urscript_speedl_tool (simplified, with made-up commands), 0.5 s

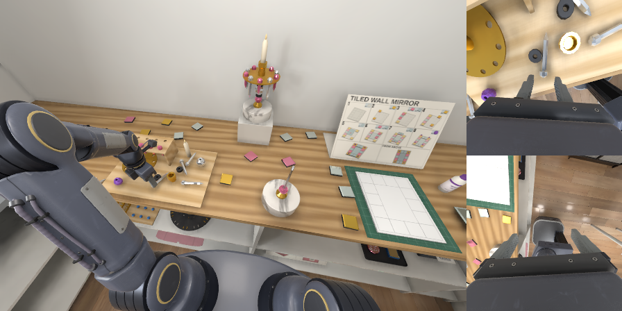R 499 312 -1, 0 100 0, 7 0 -100, 110. L -342 595 377, 1 100 1, 83 0 -55, 42. Base. Head 8 49. Camera 1504, 0 75 66, 100 0 0

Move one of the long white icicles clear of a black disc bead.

right: speedl(in_tool([0.000, 0.000, 0.000, 0.00, 0.00, 0.00]), a=5)
right: rq_move(0)
left: speedl(in_tool([-0.001, -0.002, 0.000, -0.01, 0.00, -0.01]), a=5)
left: rq_move(157)
set_base([0.000, 0.000, 0.000])
set_head([0.00, 0.00])
